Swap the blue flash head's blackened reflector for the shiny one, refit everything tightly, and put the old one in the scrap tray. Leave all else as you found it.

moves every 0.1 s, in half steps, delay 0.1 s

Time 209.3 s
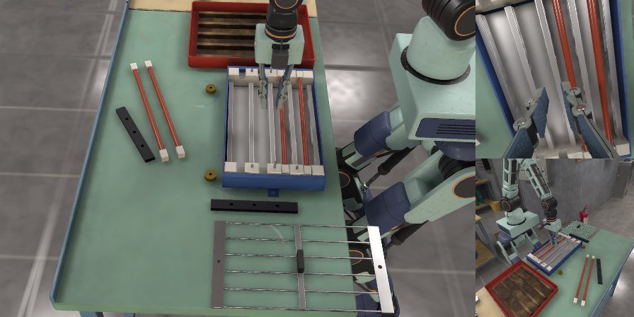C549 R524712484500600500600500504022e579574483

R388494525501484498500
R388500525500484500500
R391502524499484502500
R391502524501484503500
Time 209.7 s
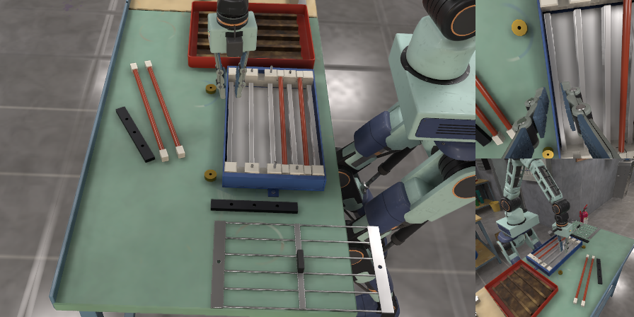C549 R500711490501600500599499516022e564583485

R389502523501484503500
R389504523499484502500
R392510522499486502500
R402518522500488504500
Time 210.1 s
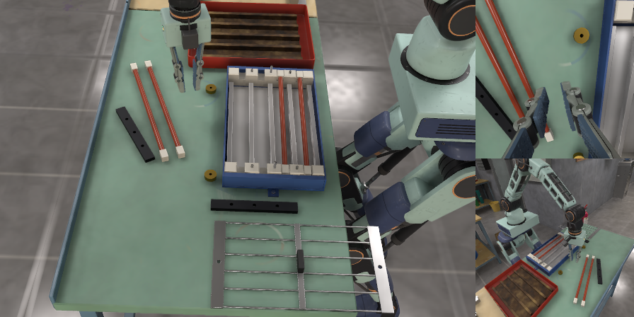C549 R476712495502600500596498527022e549596488

R429528515500490504500
R462530507501494503500
R485518502
R496506500
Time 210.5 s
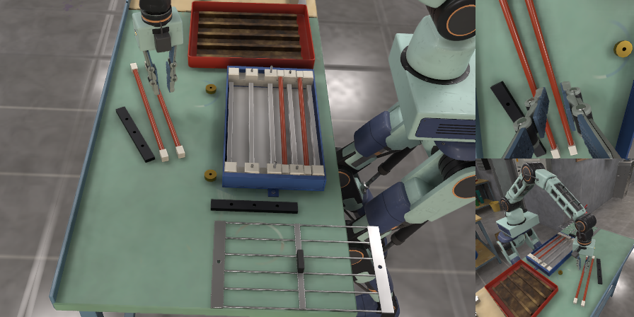C549 R466717497501600500595499532022e542605489

hold
R500500500
R500504500
R500518500
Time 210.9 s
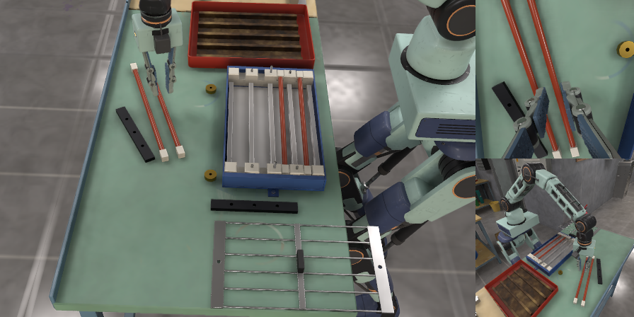C549 R466717497500600500595500532022e542605489

R500534500
R500548500
R500550500
R500542500
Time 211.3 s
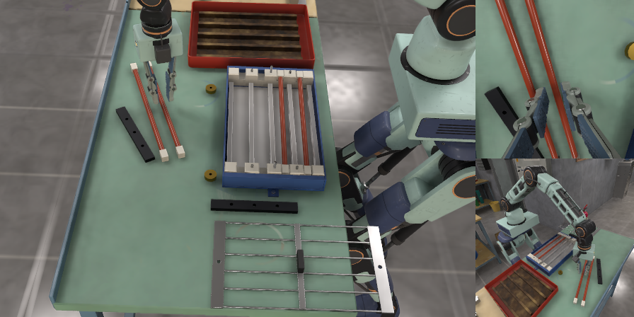C549 R466726497500600500595500532022e539610489

R500528500
R500512500
hold
R500500500500500500478
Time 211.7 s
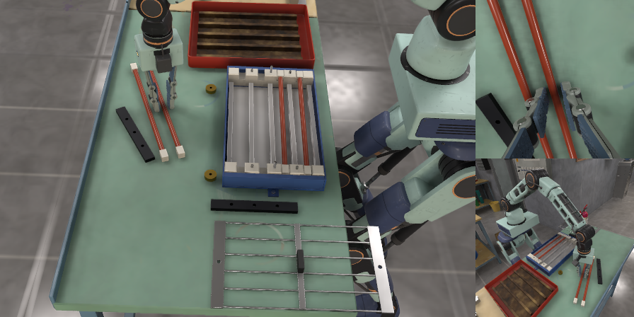C549 R466730497500600500595500532022e538612489

hold
hold
hold
hold
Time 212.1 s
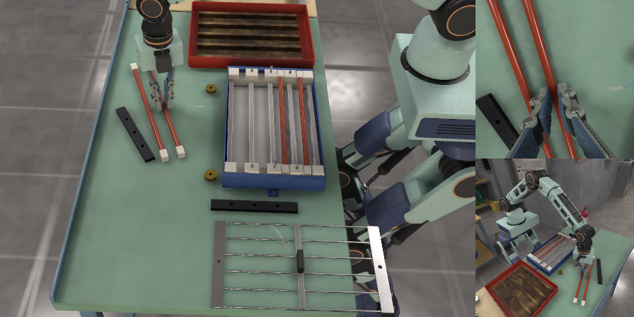C549 R466730497500600500595500532011e538612489

hold
hold
hold
R500480500
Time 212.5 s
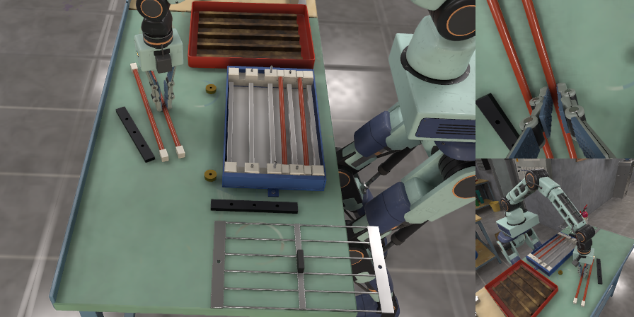C549 R466730497500600500595500532010e538612489

R500458500
R508430498
R522416495500502500500
R545416488500508500500
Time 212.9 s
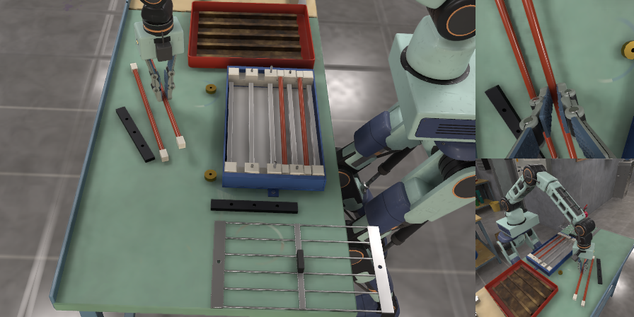C549 R468717497499600500595501531010e544603489

R567434483498512499500
R585460477499514497500
R595480476501516498500
R601492473501516498500
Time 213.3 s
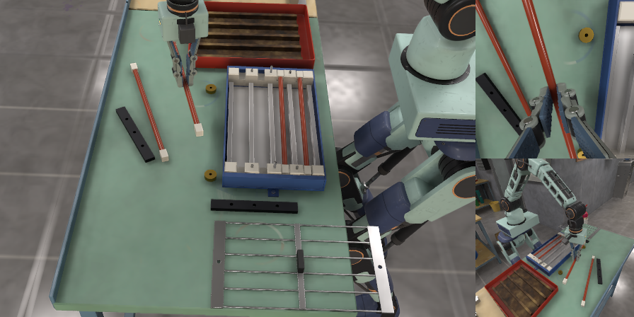C549 R485707492499600500598501521010e558588486

R600496475499516497500
R597500476499518497500
R598502474499518497500
R600506475501516498500
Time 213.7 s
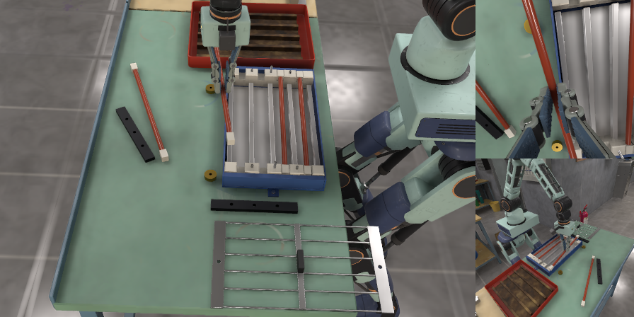C549 R504707487499600500600501510010e568580483

R595512476501516498500
R578528480501514498500
R553540486499508497500
R528546494499504497500
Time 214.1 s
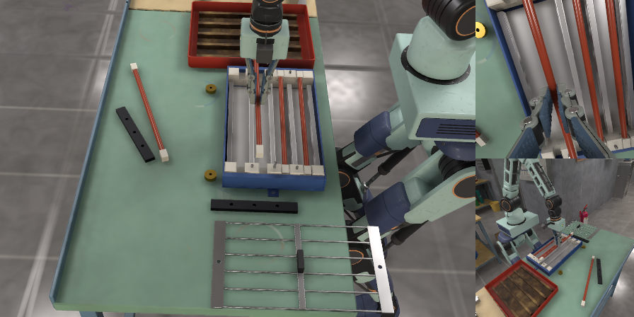C549 R523713482500600500600500498010e578574481

R508538498
R501522498
hold
R500500500
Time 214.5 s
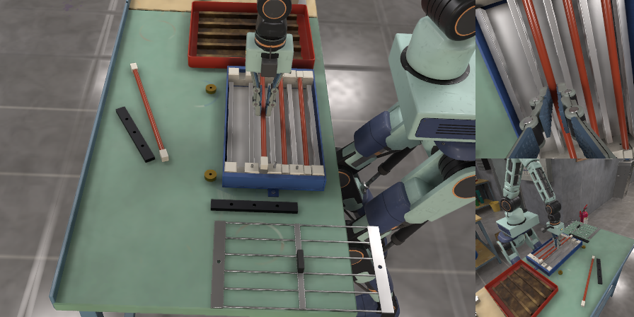C549 R525718482500600500600500498010e575576480

hold
hold
hold
R497504501
R497508501
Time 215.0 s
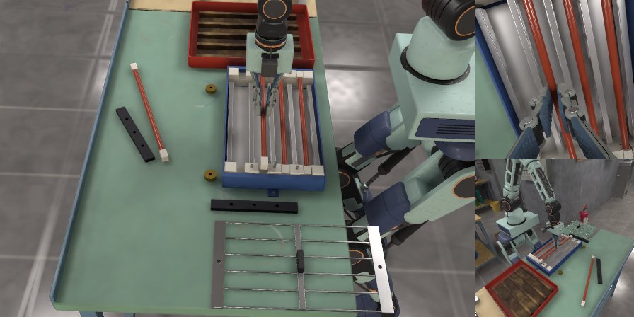C549 R524718482500600500600500498010e574577480

R500510500
R500510500
R500510500
R500510500
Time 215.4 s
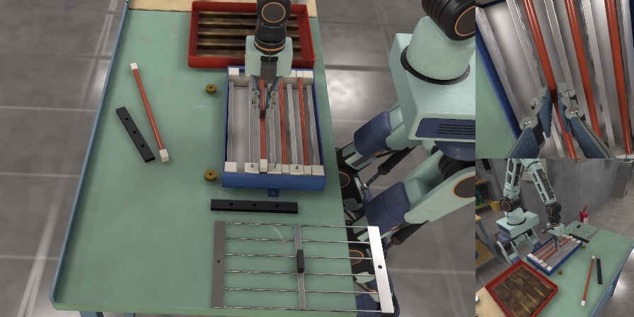C549 R524721482500600500600500498010e573578480

R500510500
R500512500
R500514500
R500514500497500501500
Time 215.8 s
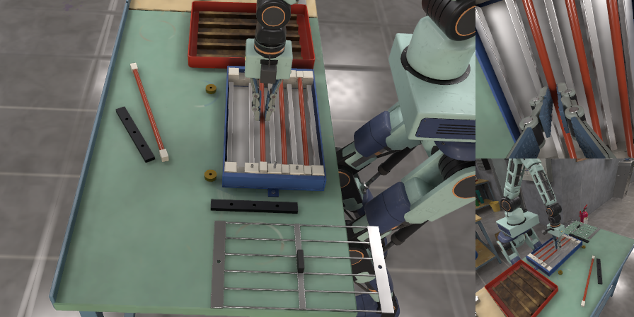C549 R524723482500600501600500498010e571579479

R500514500
R500514500
R500514500
hold
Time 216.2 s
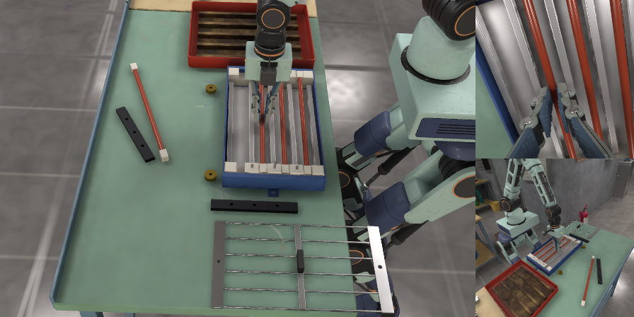C549 R524724482500600500600500498010e570579480

R500514500
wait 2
R500506500
R500498500
R500496500
hold
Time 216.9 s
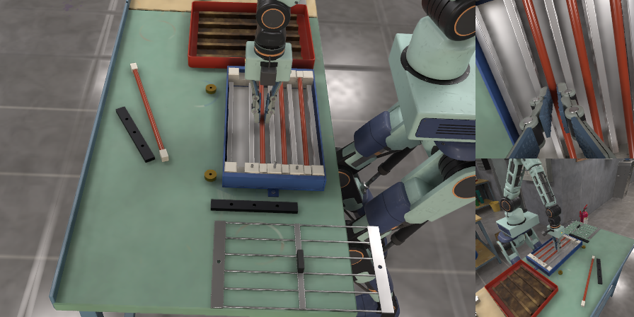C549 R524724482500600500600500498010e570579480

hold
hold
hold
R500500500
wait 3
R500500500500500500512
hold
hold
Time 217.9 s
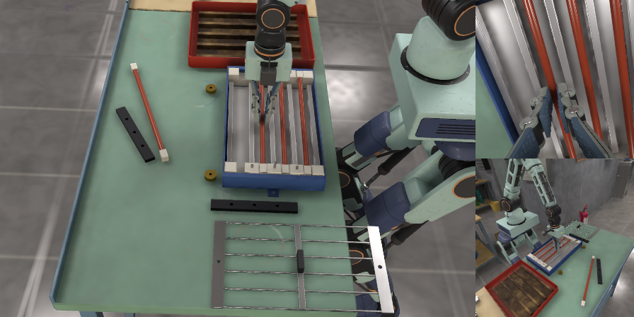C549 R524724482500600500600500498014e570579480

hold
R500492500
R500472500
R489454503500498500500
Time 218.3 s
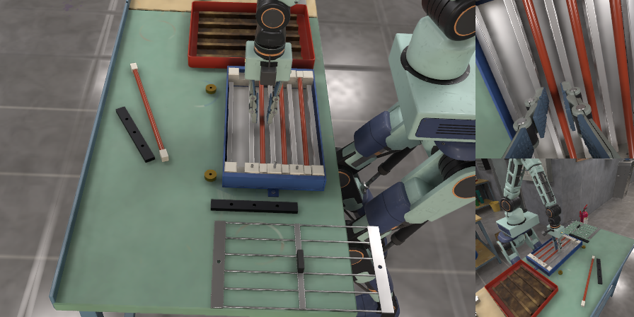C549 R524723482500600500600500498022e571579480

R460446508500494500500
R429452512500490500500
R407468517500486500500
R400488518500486500500
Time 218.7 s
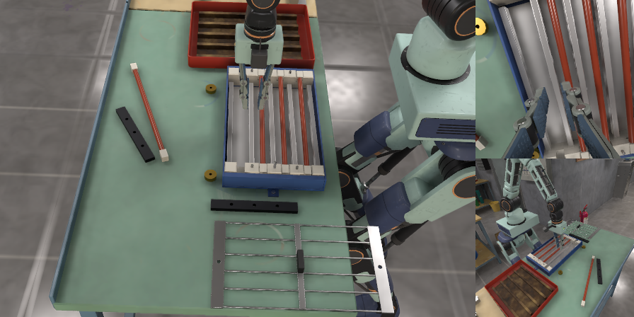C549 R514712484500600500600500503022e572578482

R392498518500484500500
R392500518500484500500
R392500518499484502500
R394502519501484503500
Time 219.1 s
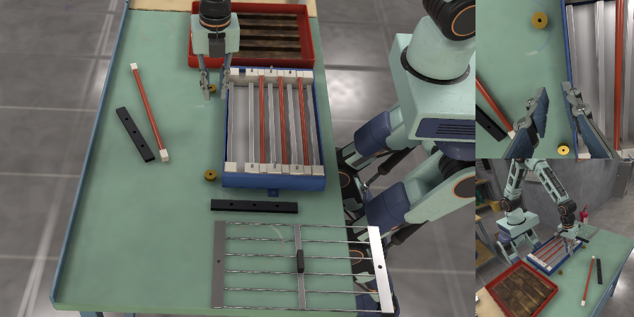C549 R491711488501600500599499515022e557588483

R391502520501484503500
R392506518499484502500
R394512519499484502500
R410522517501488503500
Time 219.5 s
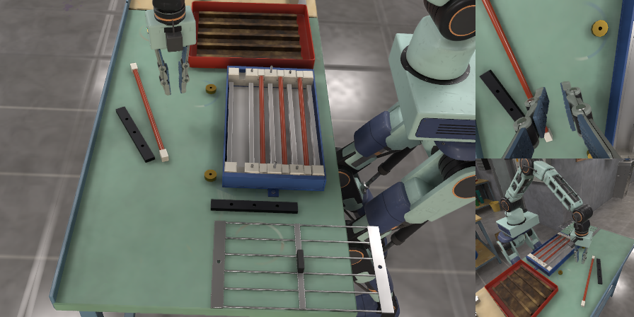C549 R468712492501600500596499527022e543604487

R441528508501492503500
R469526504
R487516502
hold
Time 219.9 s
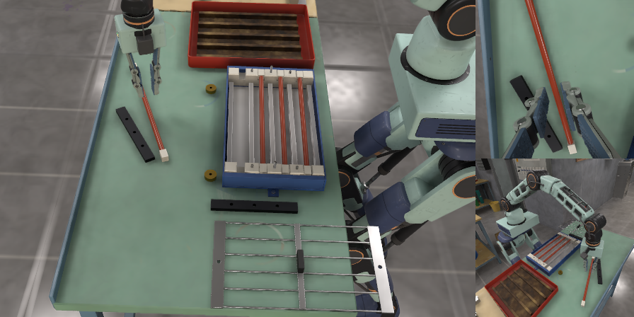C549 R457717495501600500595499532022e537614488

hold
hold
R498516499
R498534499
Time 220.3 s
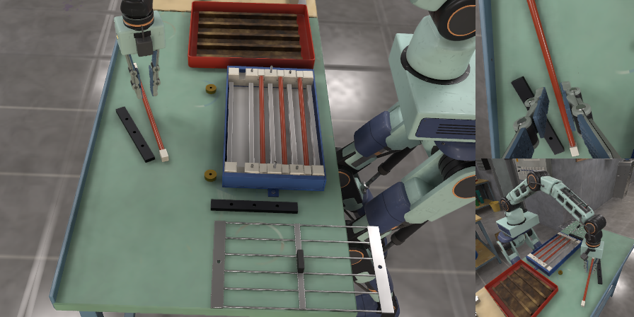C549 R457717494500600500595500532022e537613488

R500550500
R502550501
R500542500
R500528500
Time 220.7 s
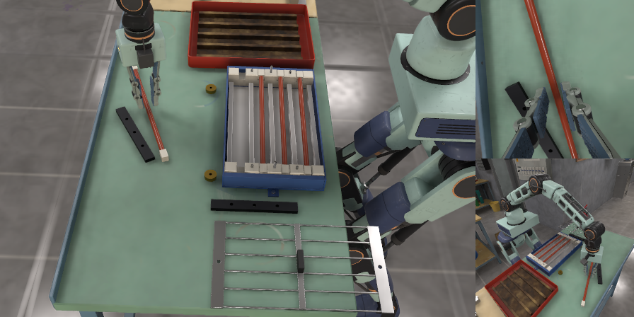C549 R457727494500600500595500532022e535619488

R500514500
hold
hold
R500498500499498502478
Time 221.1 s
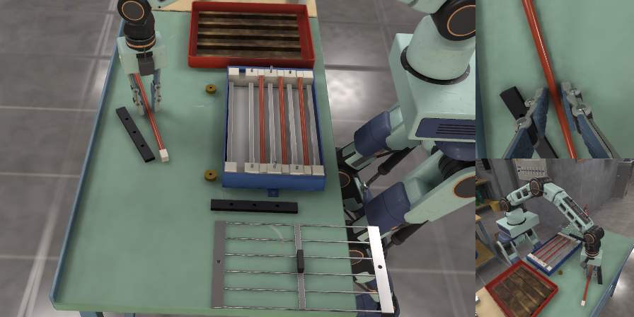C549 R457730494500600500595500532022e534620488

hold
R500500500500500500500
hold
hold
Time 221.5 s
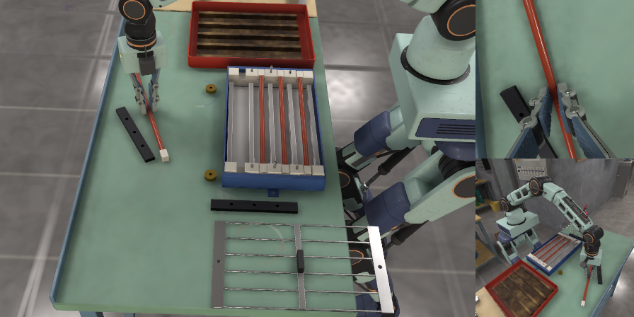C549 R457730494500600500595500532011e534619488

hold
hold
hold
R500478500
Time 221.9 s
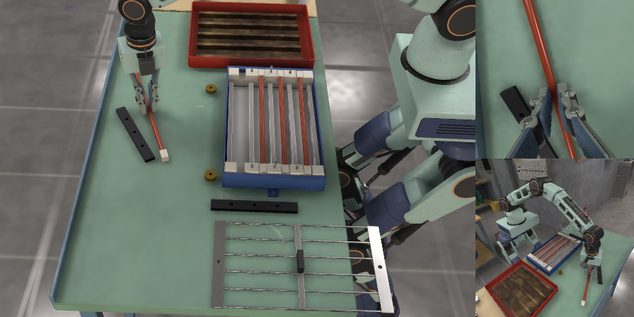C549 R457730494500600500595500532010e534620488

R500454500
R511422497500502500500
R529408495500506500500
R558416486500510500500
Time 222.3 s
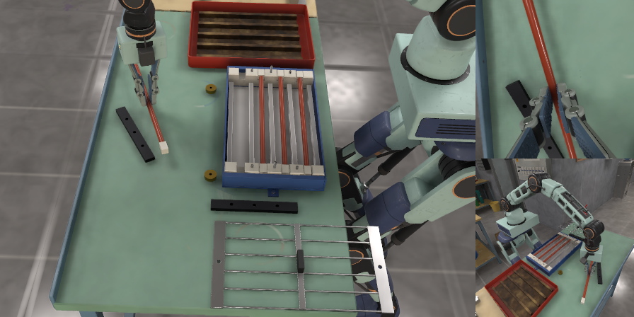C549 R458719494499600500595501531010e540609487

R584438482501514498500
R600466480501518498500
R606486477499520497500
R609496476499520497500
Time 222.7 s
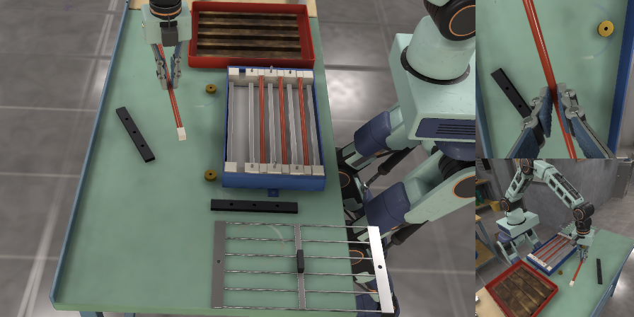C549 R477707490499600500598501520010e555591483

R608500478499518497500
R611504477501520498500
R606510477501520498500
R592524481499516497500
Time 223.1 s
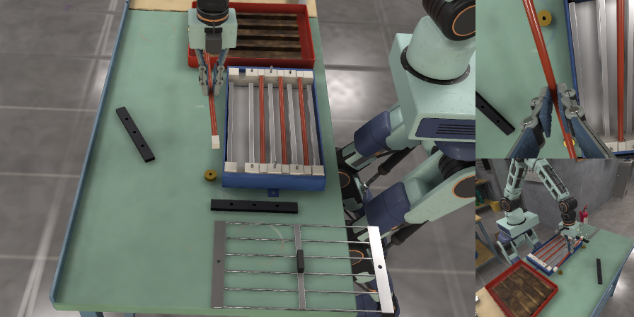C549 R500708485498600500600502505010e569580480

R569538487499512497500
R538546493
R512544496
R501528498
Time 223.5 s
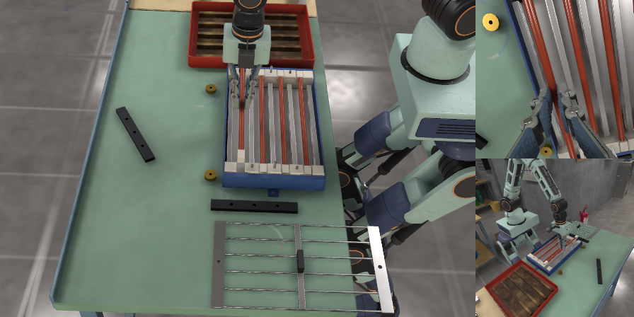C549 R512714482499600500600501498010e571579479

hold
R499498502
hold
hold
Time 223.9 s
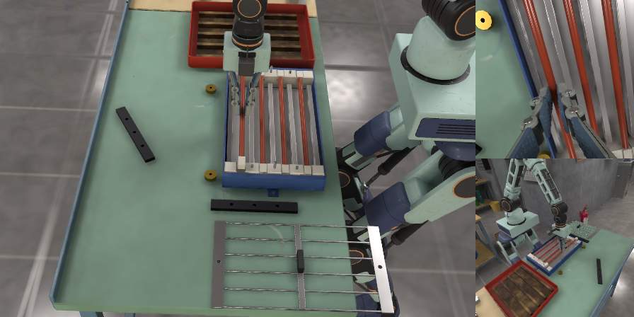C549 R513718482500600500600500498010e569580479

hold
R500500500
R500502500
R501506498
R501508498
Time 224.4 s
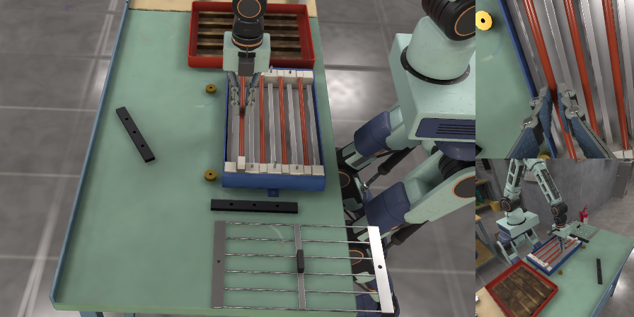C549 R513719482500600500600500498010e568581479

R500510500
R500510500
R500512500
R500512500
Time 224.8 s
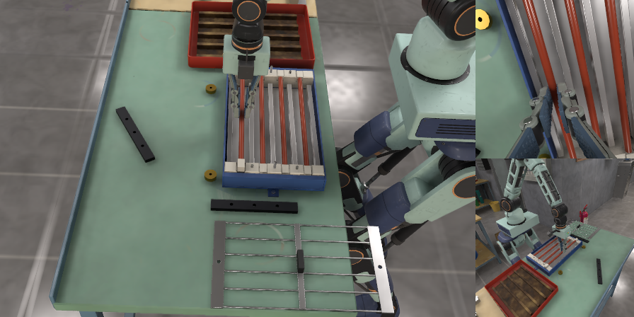C549 R512720482499600500600501498010e567581479

R500512500
R500512500
R500514500
R500514500
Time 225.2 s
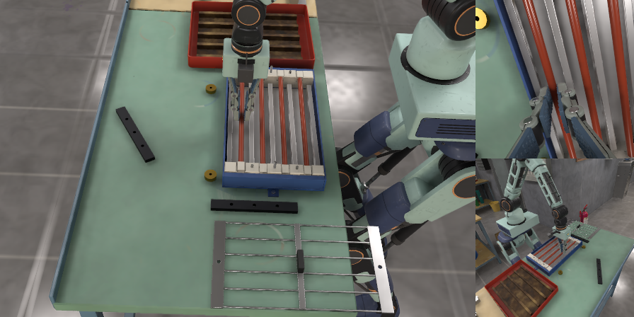C549 R512723482500600500600500498010e565583478

R500514500
R502514501
R500516500
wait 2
R502518501
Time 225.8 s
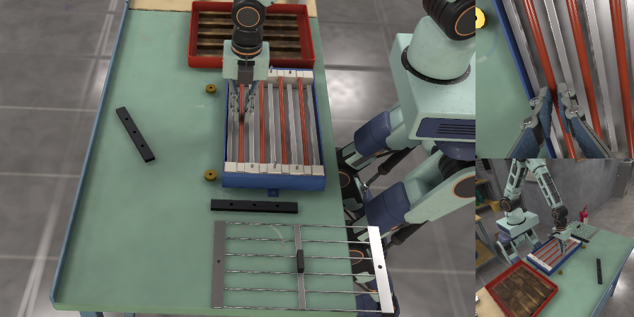C549 R512723482499600500600501498010e564583479

R502520501
hold
R500522500
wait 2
R502510501
R502498501
R502496501
hold
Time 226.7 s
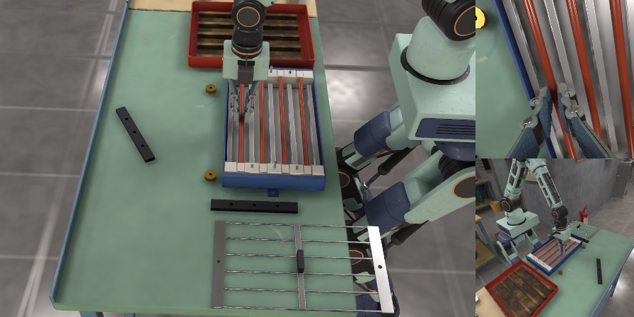C549 R512723482499600500600501498010e565583479

hold
hold
hold
R500500500
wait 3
R500500500500500500512
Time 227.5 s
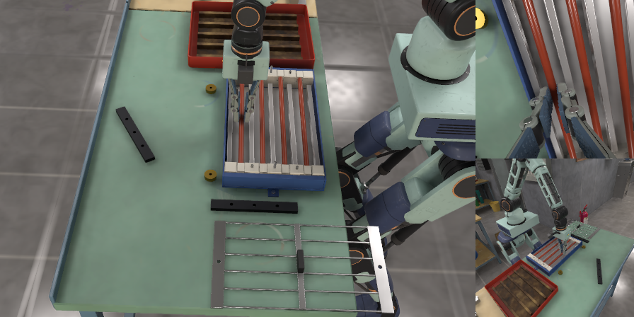C549 R512723482500600500600500498010e565583479

hold
hold
hold
R500492500
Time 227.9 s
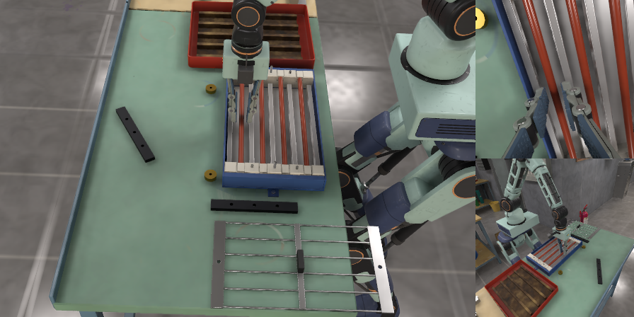C549 R512723482500600500600500498022e565583479

R500474500
R491458499500498500500
R465448495500492500500
R437452492501486498512
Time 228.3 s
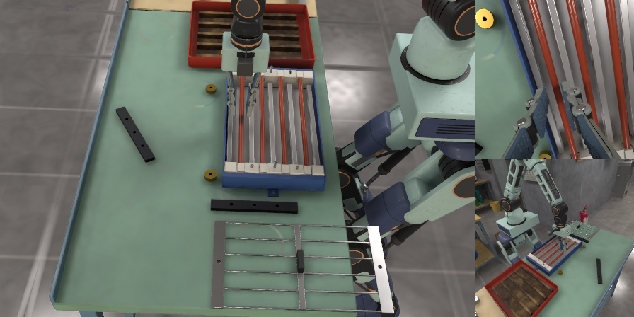C549 R509715481499600500600501501022e569580479

R415470489501480498500
R404486488500476500500
R400496487499476502500
R400500487499476502500
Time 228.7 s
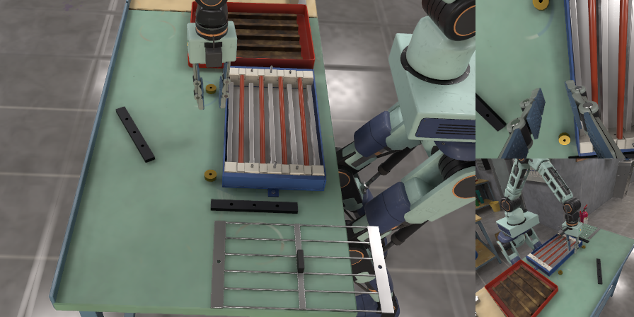C549 R489711479500600500599500517034e559588478

R401502485500476500500
R398502486499476502500
R396502485499474502500
R400508487501476503500
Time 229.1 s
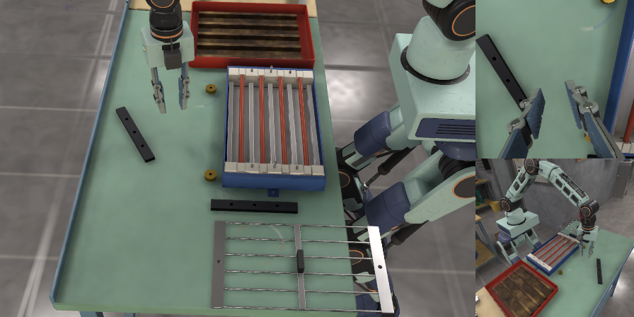C549 R468711476501600500594499535034e546602479

R404522488500478504500
R422532489498482503500
R449536494499488502500
R477530495
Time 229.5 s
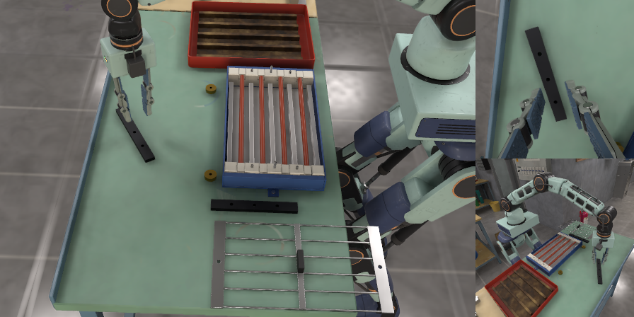C549 R452717475501600500588499547034e535621480

R492514497500498504500
hold
hold
hold
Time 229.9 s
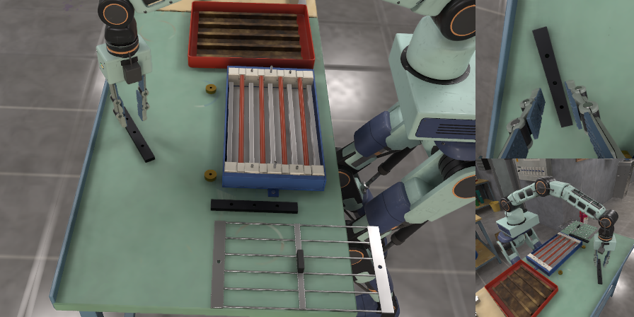C549 R451719474500600500588500548034e534622479

R498526499
R500550500
R500556500
R500538500
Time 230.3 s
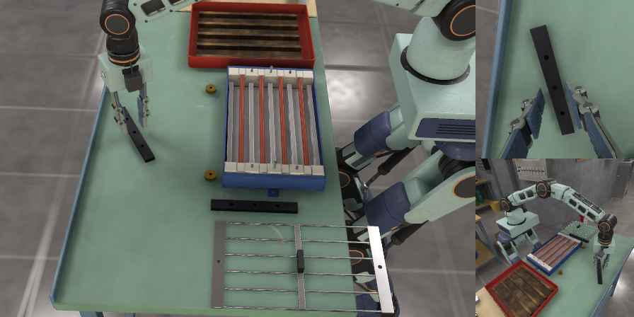C549 R451727474500600500588500548034e533626479

R500520500500500500500
hold
hold
R500498500500500500479
